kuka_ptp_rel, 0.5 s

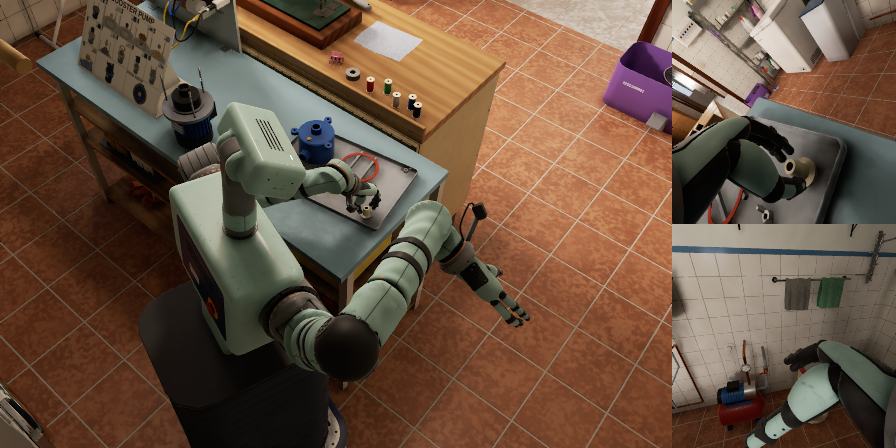R joints 24 147 7 130 -118 105 -50, 369 -394 480, 68 -20 -71, -26 -96 2, 81, tips 13 -10 103, 18 89 104, 3 90 105. L joints 18 25 -20 115 41 -102 65, 467 196 44, 0 0 -100, -100 -3 0, 28, tips 12 -19 104, 20 -60 106, 5 -60 105. Torso joints 270. Base. Camera -208 -745 1438, 32 53 -79, 86 -51 1

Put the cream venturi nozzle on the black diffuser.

L: PTP_REL {A1 -0.49, A2 0.16, A3 -0.66, A4 -1.13, A5 -1.40, A6 2.32, A7 -0.65}
L: GRIP(23.6)
L: SET_thumb({thumb_x -0.1, thumb_y -3.3, thumb_z -0.1})
L: SET_index({index_x 0.0, index_y 4.2, index_z 0.0})
L: SET_middle({middle_x 0.0, middle_y 3.2, middle_z -0.1})
